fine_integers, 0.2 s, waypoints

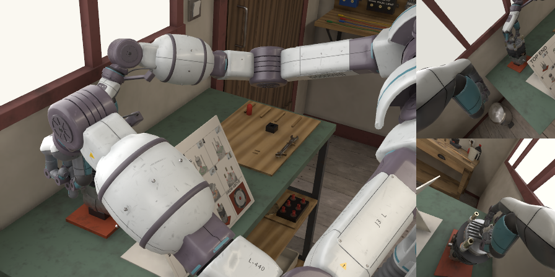R 844 72 254, 2 6 -100, 37 93 6, 5, tips 24 40 133, 32 74 136, 9 56 80. L 678 475 401, 0 0 -100, -87 50 0, 0, tips 29 -55 100, 26 -61 154, 8 -55 93. Base. Camera 178 1207 1038, 25 -82 -51, -95 -31 3
84418,7168,25417,5970,30764,987,451,2442,3976,13349,3190,7358,13606,898,5576,7972,67833,47452,40054,-15718,27168,33,0,2945,-5491,9971,2603,-6052,15395,830,-5482,9298,0,0,0

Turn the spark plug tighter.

84171,7185,25297,6770,30581,984,0,2731,5737,12437,3047,5640,12600,897,5581,7970,67785,47411,40107,-15716,27168,38,0,2957,-5536,9981,2569,-5983,15402,829,-5480,9286,0,0,0
